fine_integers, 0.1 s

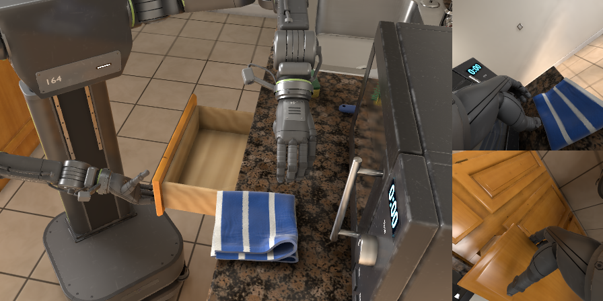R 325 69 774, 52 75 41, 24 34 -91, 81, tips 13 -10 103, 17 89 104, 3 89 105, -11 88 103, -23 88 86. L 635 180 1036, 17 -12 -98, -80 56 -21, 40, tips 12 -13 104, 18 -66 105, 3 -66 105, -11 -66 102, -23 -68 92. Camera 1014 -197 1545, -61 42 -67, 55 83 2
32512,6868,77408,-11100,3461,-5413,8060,1252,-1047,10319,1726,8934,10411,326,8935,10523,-1070,8850,10283,-2328,8753,8592,63494,18034,103610,-13983,26952,-2849,4023,1228,-1278,10445,1753,-6571,10520,332,-6552,10526,-1099,-6561,10187,-2333,-6755,9193

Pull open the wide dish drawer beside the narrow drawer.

28248,2686,78395,-10821,3381,-5440,7250,1258,-1035,10350,1721,6856,10901,431,5962,10381,-970,7546,10489,-2319,8770,8601,63365,17975,103710,-13959,26953,-2822,4043,1237,-1261,10446,1750,-6577,10517,336,-6579,10522,-1096,-6567,10183,-2328,-6795,9190
